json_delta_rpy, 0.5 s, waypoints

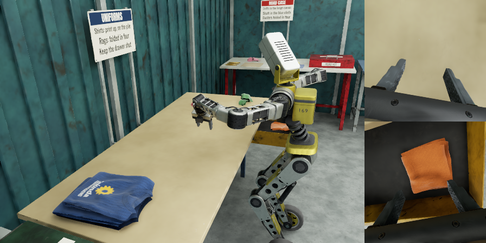R 102 -589 831, 3 11 -99, 1 -99 -11, 78. L 454 227 951, 5 -46 -89, -99 7 -9, 69. Base. Camera -102 1711 1620, 40 -84 -37, -91 -41 -5

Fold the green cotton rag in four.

{"right": {"position": {"x": 44.8, "y": -16.0, "z": 58.0}, "rotation": {"roll": 5.7, "pitch": -3.6, "yaw": 0.3}, "grip": 0.74}, "left": {"position": {"x": 0.0, "y": 0.0, "z": -0.1}, "rotation": {"roll": 0.0, "pitch": -0.1, "yaw": -0.1}}}
